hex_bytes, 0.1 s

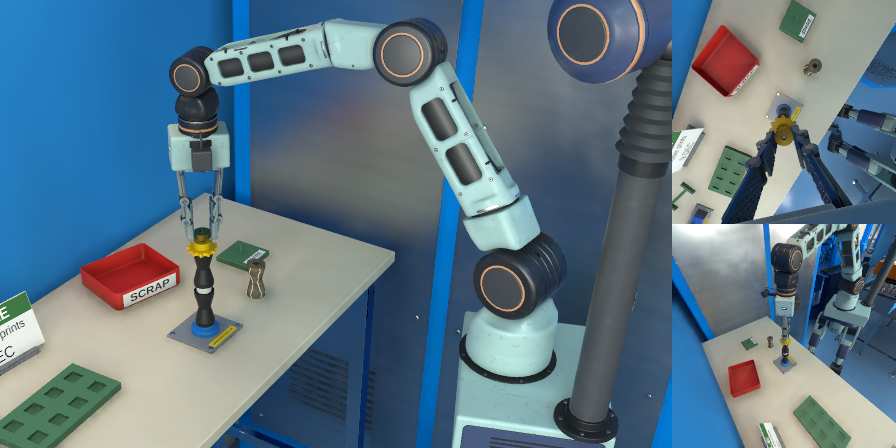R -200 793 1388, 0 100 0, 97 0 24, 27. Base. Camera 1865, 2 49 87, 100 -4 0

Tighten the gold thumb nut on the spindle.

800800800803800A92D68800800800
